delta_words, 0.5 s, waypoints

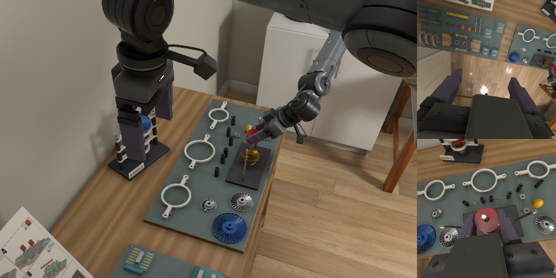R 178 866 965, -63 74 22, 33 0 94, 44. L -82 417 468, 0 100 0, 33 0 95, 94. Base. Camera 1042, 2 68 73, 100 -3 0

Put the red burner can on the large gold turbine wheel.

R down 58 tipaway 0 close 10 L up 1 B500500500
